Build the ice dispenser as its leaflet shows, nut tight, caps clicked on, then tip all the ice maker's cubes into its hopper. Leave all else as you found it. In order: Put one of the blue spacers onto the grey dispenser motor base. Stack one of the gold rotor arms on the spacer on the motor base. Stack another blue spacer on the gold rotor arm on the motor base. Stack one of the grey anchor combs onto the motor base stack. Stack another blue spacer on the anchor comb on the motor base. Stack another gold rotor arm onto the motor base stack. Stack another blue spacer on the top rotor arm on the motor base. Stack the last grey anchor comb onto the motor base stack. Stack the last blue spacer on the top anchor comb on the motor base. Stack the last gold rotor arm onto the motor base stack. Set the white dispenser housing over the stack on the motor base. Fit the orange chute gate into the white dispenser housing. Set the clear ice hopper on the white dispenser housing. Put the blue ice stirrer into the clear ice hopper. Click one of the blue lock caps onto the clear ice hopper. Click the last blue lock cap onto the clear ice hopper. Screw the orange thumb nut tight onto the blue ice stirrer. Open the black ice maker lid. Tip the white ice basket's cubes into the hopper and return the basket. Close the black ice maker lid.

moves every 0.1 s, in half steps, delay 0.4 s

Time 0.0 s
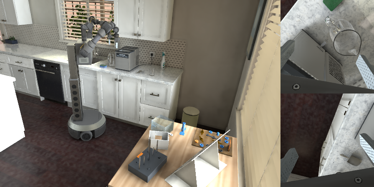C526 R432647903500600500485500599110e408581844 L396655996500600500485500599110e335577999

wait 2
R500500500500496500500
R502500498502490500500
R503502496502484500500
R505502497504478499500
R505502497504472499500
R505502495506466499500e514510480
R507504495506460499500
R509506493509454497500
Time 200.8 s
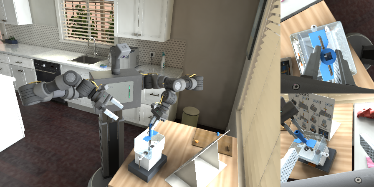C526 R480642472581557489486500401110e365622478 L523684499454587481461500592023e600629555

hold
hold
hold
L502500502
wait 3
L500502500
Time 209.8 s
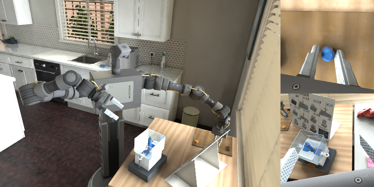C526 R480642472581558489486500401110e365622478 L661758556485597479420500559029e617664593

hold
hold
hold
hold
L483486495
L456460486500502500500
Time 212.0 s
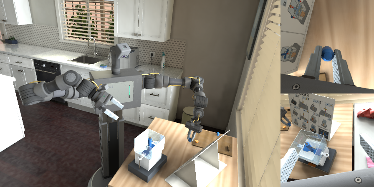C526 R480642472581558489486500401110e365622478 L598734537482597482429500571020e619651608

L392466467502508502500e479476407
L392466467502508502500
L392468467500508500500
L392466467500508500500
L415474475500506500500
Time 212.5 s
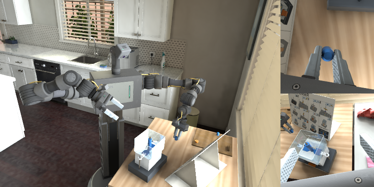C526 R480642472581558489486500401110e365622478 L571725529481597483434501575020e617647590

L455486488
hold
hold
hold
hold
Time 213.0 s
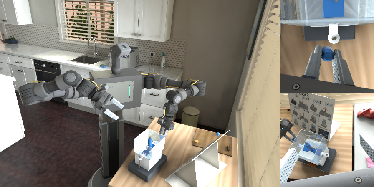C526 R480642472581558489486500401110e365622478 L544717521480597485439500580020e608642565

hold
L496498497
hold
hold
L502500500
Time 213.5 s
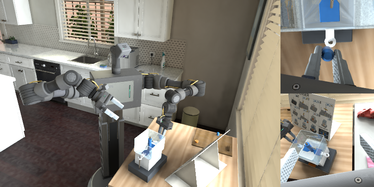C526 R480642472581558489486500401110e365622478 L543717521479597485440500580020e608642564

hold
hold
L487508496
L477514494
L479518494e488506478
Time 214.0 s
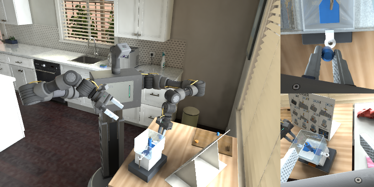C526 R480642472581558489486500401110e365622478 L543716521479597485440500580020e607642564

L489516496e494504489
L496510499
hold
L500500502
hold
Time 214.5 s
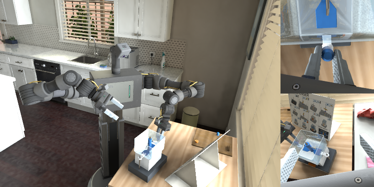C526 R480642472581558489486500401110e365622478 L540719519480597485440500580020e605643560

hold
hold
hold
L502500502
hold
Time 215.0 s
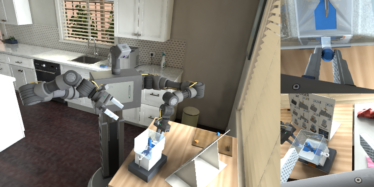C526 R480642472581558489486500401110e365622478 L539720520479597485440500580020e605643560

hold
hold
hold
L500504500
L500510500
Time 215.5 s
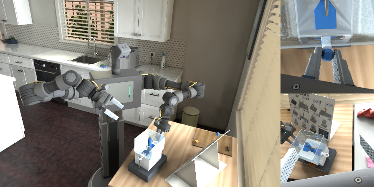C526 R480642472581558489486500401110e365622478 L539720520479597485440500580020e605643560

L500512500
L500512500
L500512500
L500512502
L500512502
L500514502
L500518500
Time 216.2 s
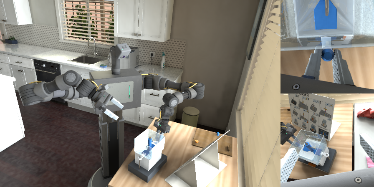C526 R480642472581558489486500401110e365622478 L539722520479597485440500580020e605645560

L502524500
L502526502
L502532502
L502502498502500500500
hold
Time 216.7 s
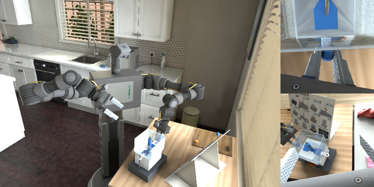C526 R479642472581557489486500401110e365622478 L539724520479596484440500580020e605646560

hold
hold
hold
hold
L502500500
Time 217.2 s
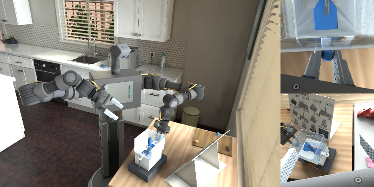C526 R480642472581558489486500401110e365622478 L539724520479596484440500580020e606646560

L502496500
L502494502
L500500500500500500500
hold
hold
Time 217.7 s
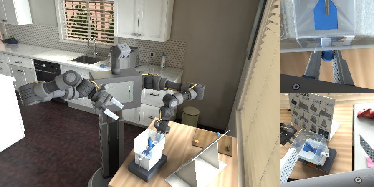C526 R480642472581557489486500401110e365622478 L539724520479596484440500580020e606646560

hold
hold
L502500500502500500500
R496502499 L502500500502500500510
R471526491501506504500 L502500502502500500509
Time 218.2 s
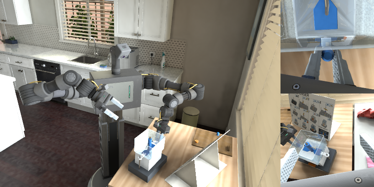C526 R480642472581557489486500401110e365622478 L539724520479596484440501580020e606646560

R442554482504512511500 L502496502
R422572479506516513500 L506460503502498498500
R417574478506518513500 L515422507502494498500e501426518
R417574478504518513500 L545428524503486496500e522428552
R419572478504518513500 L580466542505478497500e537464583
R422572481504518515500 L602504554507476497500e544500599
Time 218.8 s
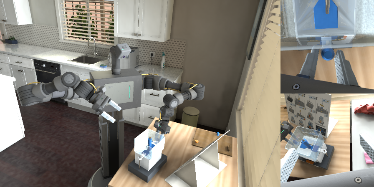C526 R474647470579560486482501402110e361624479 L540724520479596484440500580029e606646560

R426572479506518515500 L608520555506476499500e539508604
R421576476506518515500 L608526555506478499500e531508605
R417574476506516513500 L603526552507478497500e527510602
R415572477506516513500 L601524552507478497500
R415574477506518515500 L600526554507478497500
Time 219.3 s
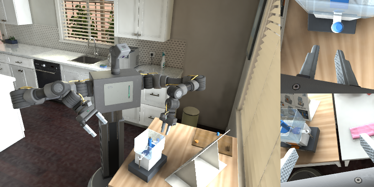C526 R451667464567570476465502406110e345634487 L556713528484597485428499570029e614636580

R421572478504518515500 L604526554505478497500
R424570479504518515500 L607528553505478497500
R447546487 L605528552507476497500
R477518494 L601526552507478497500
L601524552507478495500
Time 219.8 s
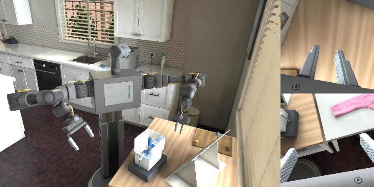C526 R433684458556578472453502412110e336641494 L580718540487598487417497556029e618640601

L605526552505478497500
L605526552505478497500
L604526554507478497500
L601524552507478497500
L601524552505478497500
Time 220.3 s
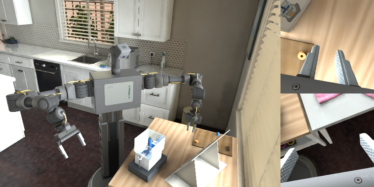C526 R422694455549582469446500416110e332644498 L606725554492599490408496538029e618646619

L601524550505478495500e499500506
L603526552507478495500e501498494
L605526550507478495500e505496481
L605526550505478497500
L603524548505478497500
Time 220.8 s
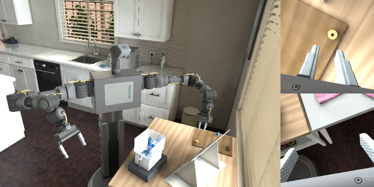C526 R422694455548582469446500416110e332644498 L633732567494600493402496519029e617650627

L601524550507478495500
L592522542505480495500
L581520536505482497500
L568518530505484497500
L544510516
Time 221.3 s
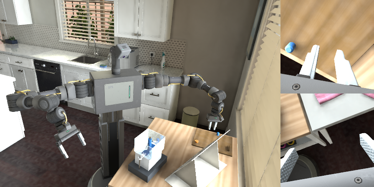C526 R422694455548582469446500416110e332644498 L659739581497600497400497499029e618650622

hold
hold
hold
hold
hold
